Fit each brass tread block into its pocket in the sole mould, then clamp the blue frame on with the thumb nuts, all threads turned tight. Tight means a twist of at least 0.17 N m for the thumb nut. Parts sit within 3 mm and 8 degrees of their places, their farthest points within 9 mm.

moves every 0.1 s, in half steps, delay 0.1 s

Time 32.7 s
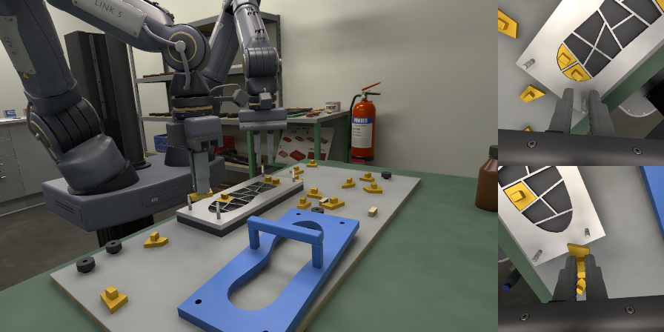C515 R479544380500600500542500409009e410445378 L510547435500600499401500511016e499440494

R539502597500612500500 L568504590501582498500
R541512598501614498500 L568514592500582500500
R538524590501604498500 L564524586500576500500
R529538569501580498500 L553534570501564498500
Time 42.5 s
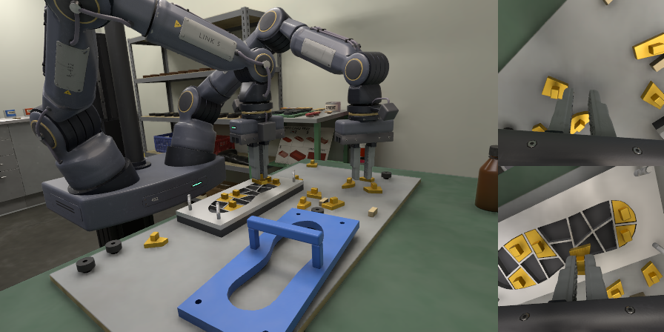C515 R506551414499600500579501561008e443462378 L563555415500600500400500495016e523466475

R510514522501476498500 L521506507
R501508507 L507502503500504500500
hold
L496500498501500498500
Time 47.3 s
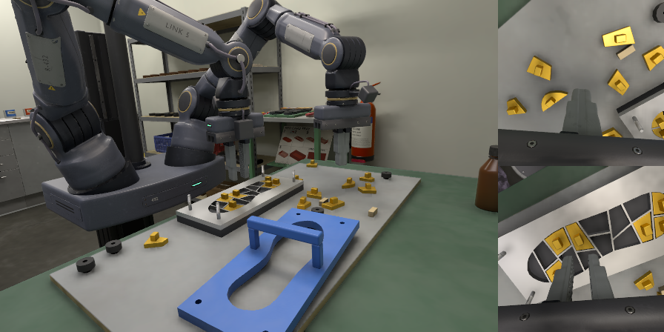C515 R493547404500600500586500552016e429456374 L552547416500600500401500484000e516457479

L563544505500528500500
L534532501499516497500
L513518501499506497500
hold
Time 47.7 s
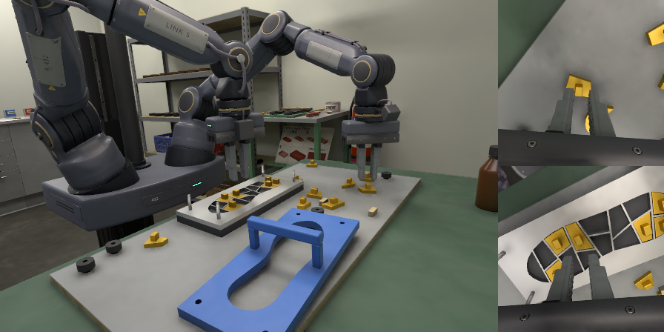C515 R493547404500600500586500552016e428456374 L566556417499600500400499503016e524467476

hold
hold
L499510502
L497520501
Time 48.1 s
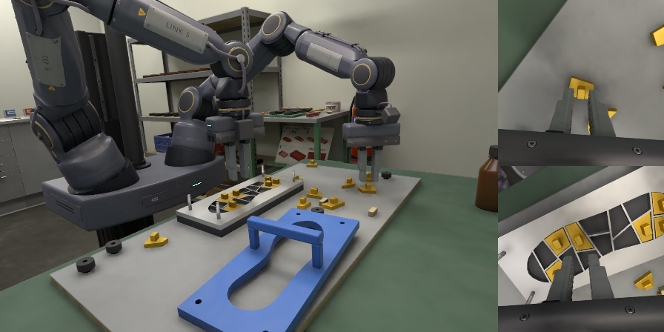C515 R493547404500600500586500552016e428456374 L566557417500600500400500504016e524467476

L497522501
L498514499500500500484
L500506500
hold
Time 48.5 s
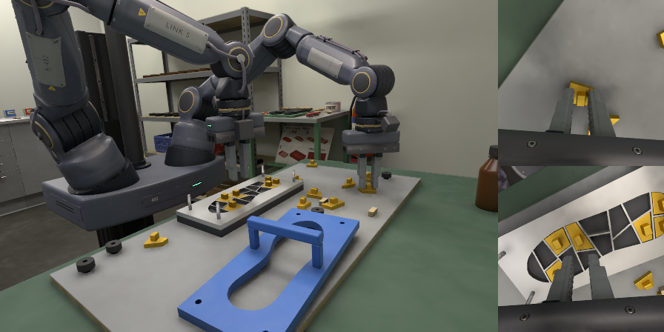C515 R493547404500600500586500552016e428456374 L566561417500600500400500504016e525469475

hold
L497498501
hold
R496498498
R492498494500504500500 L497492501
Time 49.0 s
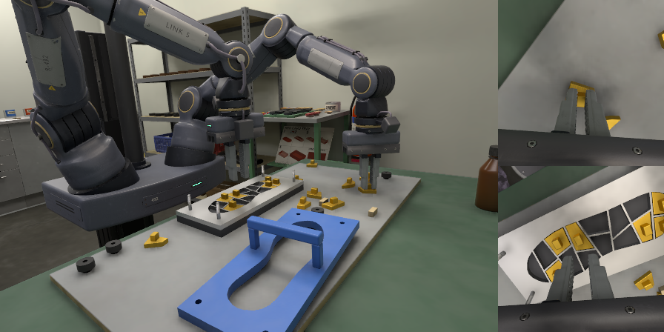C515 R493547404500600500586500552016e428456374 L566561417500600500400500504008e525469475

R486498487500508500500 L496482500
R473498476500516500500 L485460500500496500500
R457498462500524500500 L468442499500488500500
R439498444500536500500 L427432497500474500500
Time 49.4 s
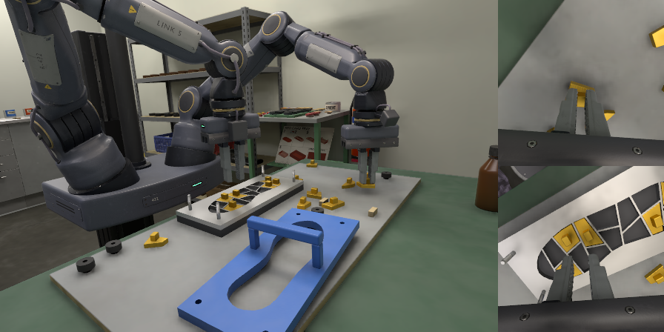C515 R489547400500600500589500545016e425454373 L565556417500600500400500502008e524467476

R429498431500542500500 L390434497500462500500
R425498427500546500500 L367452496500454500500
R425498427500546500500 L363472496502450501500
R423504426500548500500 L358488497502448501500
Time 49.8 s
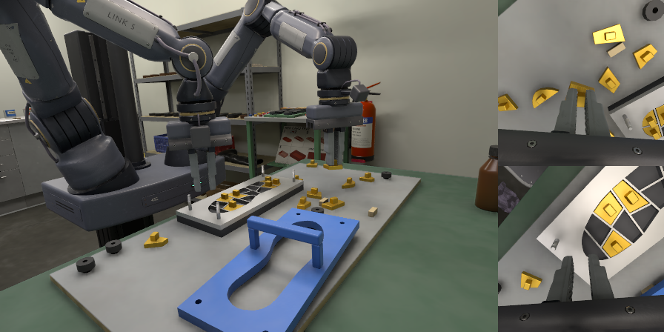C515 R475547386500600500599500516016e411449373 L542545416501600500403501474008e513453480

R423510426500546500500 L358496497499448502500
R433520437500540500500 L356502496499446502500
R447530450497532501500 L361510495499448502500
R466534468497522501500 L373530496500454500500
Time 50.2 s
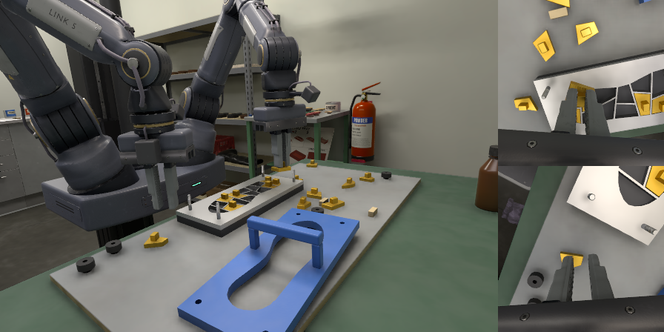C515 R461550372501600501599500486016e398445376 L513545415500600500419500441008e500444479

R478534480499514502500 L388548498500458500500
R491526492500506500500 L426546499500472500500
R496516498 L463530500499486502500
R499506502 L490512502499494502500
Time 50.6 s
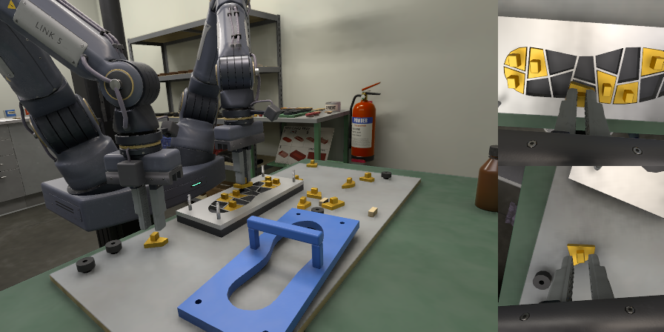C515 R457556368500600500597500477016e397447374 L494553414501600500436501423008e491442473

hold
L499500502500500500500
hold
hold
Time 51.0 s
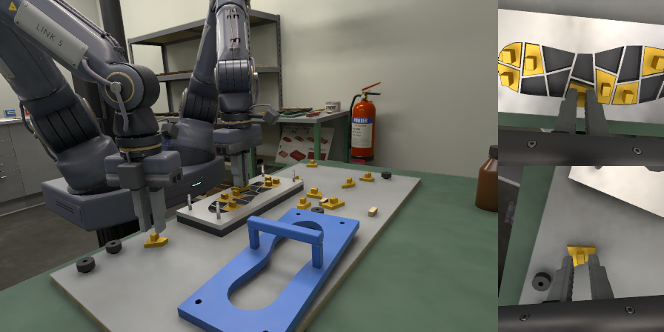C515 R457557368500600500597500477016e398447373 L494554414500600500437500422008e491442472

hold
L501498503
R500498504
L501498503
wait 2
R497510501 L502500501
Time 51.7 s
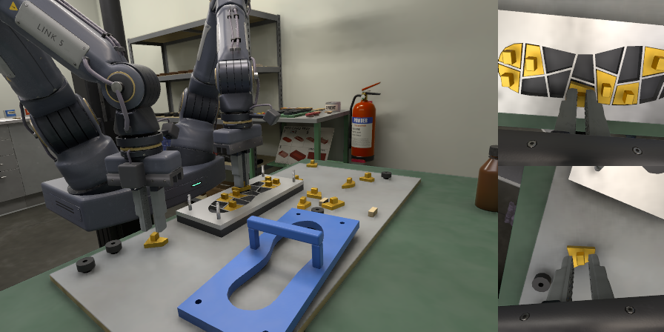C515 R457557368500600500597500477016e398447373 L494554414500600500437500422008e491442472

R498520499 L502504501
R498522499 L500512500
R499514502 L499518502
R499506502 L499514502
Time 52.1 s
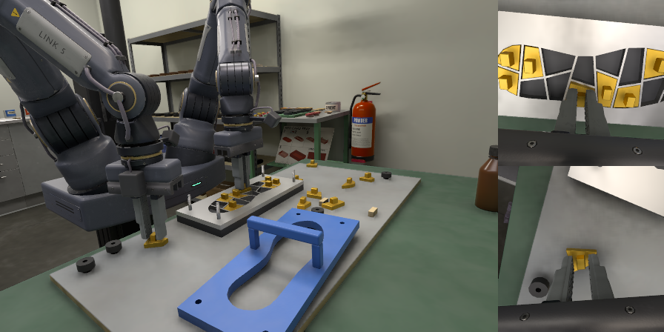C515 R457560368500600500597500477016e399448372 L494556414500600500437500422008e492443471

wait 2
R499498502
R499498502500500500483 L499500502500500500510
L499500502500500500508
hold
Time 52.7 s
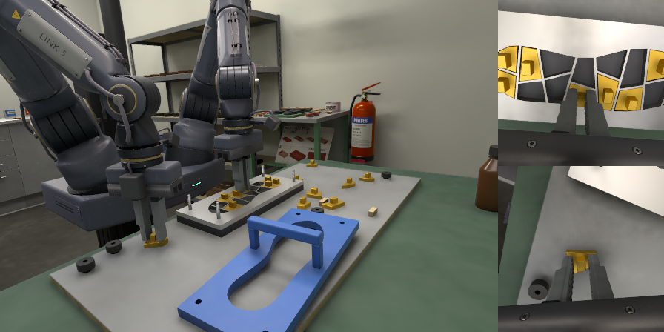C515 R457561368500600500597500477016e400449371 L494557414500600500437500422008e492444470

hold
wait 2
L499498502
R501490503 L499492502
R504476506500504500500 L501482503
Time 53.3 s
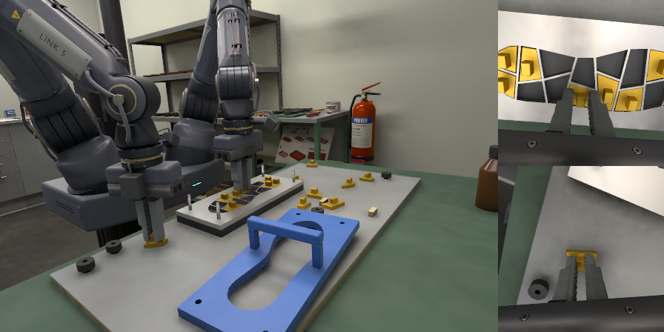C515 R457561368500600500597500477009e400449371 L494557414500600500437500422016e492444470

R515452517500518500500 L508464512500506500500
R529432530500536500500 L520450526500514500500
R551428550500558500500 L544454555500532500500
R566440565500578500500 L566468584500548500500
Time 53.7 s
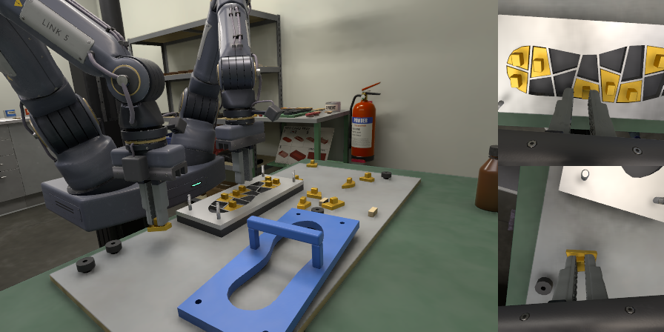C515 R460553371500600500594500465009e398445376 L496551416500600500434500425016e492441475

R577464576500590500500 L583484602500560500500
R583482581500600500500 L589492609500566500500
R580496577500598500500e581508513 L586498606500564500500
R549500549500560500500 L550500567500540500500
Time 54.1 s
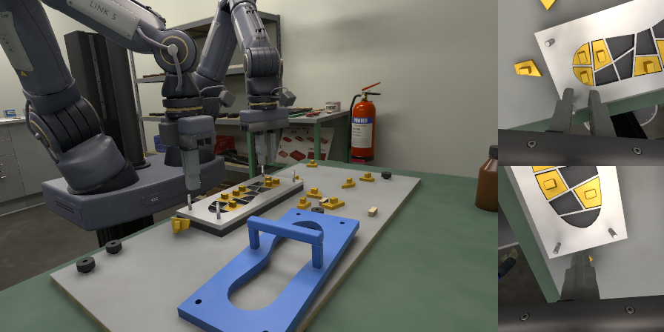C515 R475544385500600500557500418000e409443380 L511547435500600500410500456016e497439494

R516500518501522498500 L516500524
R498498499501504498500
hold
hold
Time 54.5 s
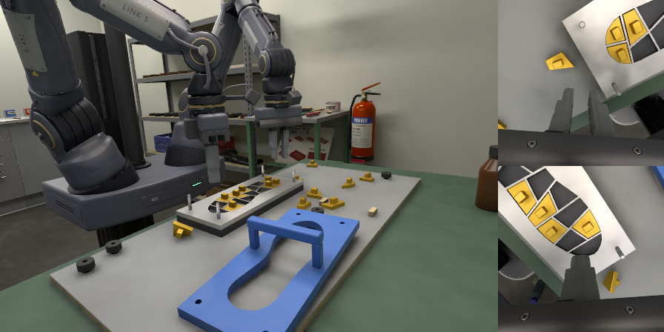C515 R481544391500600500533500405000e415444382 L518547443500600500404500473016e497439501

hold
R491500492
R479502478500500500524
R455508448
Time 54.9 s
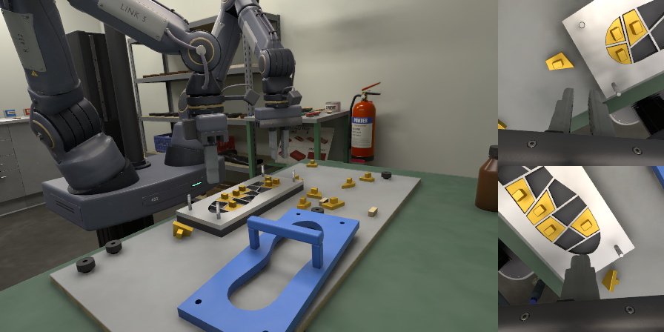C515 R480544390500600500533500405000e415444381 L518547443500600500404500473016e497439500

R435512423
R432514419
R442514432
R464510461
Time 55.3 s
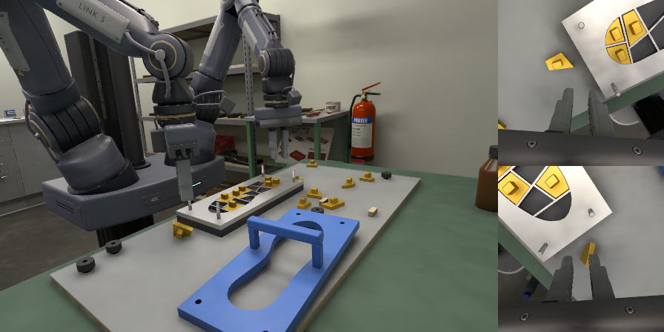C515 R469547376500600500533500405023e406443380 L518547443500600500404500473016e497439500

R487506486
hold
R499500502
hold
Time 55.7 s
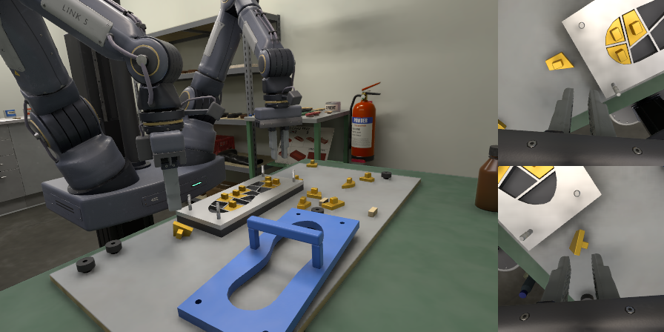C515 R466548372500600500533500405024e403443379 L518547443500600500404500473016e497439500

hold
hold
R499504502500510500500
R498510504500522500500
R498516506500536500500
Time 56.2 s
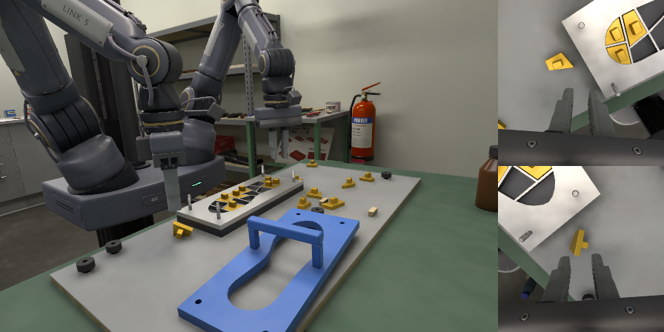C515 R466549372500600500528500404024e403443379 L518547443500600500404500473016e497439500

R500520506500546500500
R500522506501554498500
R500520506501550498500
R498518506500532500500
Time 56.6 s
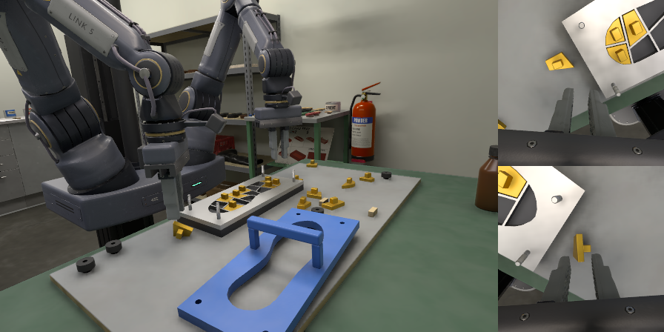C515 R466553373500600500495500400024e406444379 L518547443500600500404500473016e497439500

R498518504
R498516504
R500512504
R501506509
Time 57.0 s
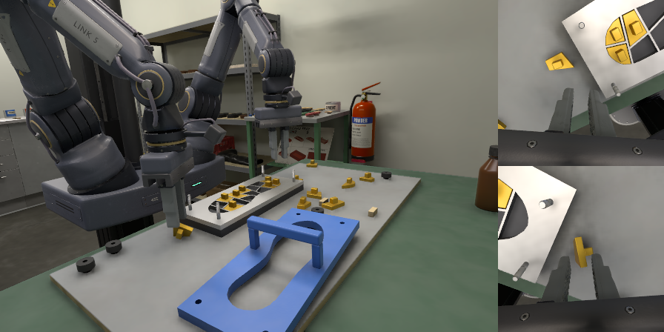C515 R466557374500600500486500401024e409444379 L518547443500600500404500473016e497439500

R500502511
R501498513
R501498513
R501498513
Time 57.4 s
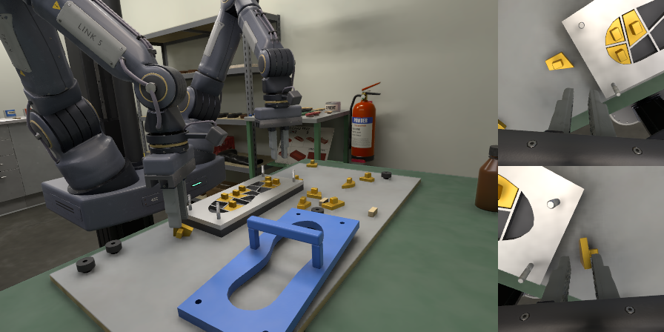C515 R466557376500600500486500401024e410444379 L518547443500600500404500473016e497439500

R501498513
R501498513
R501498513
R501498513
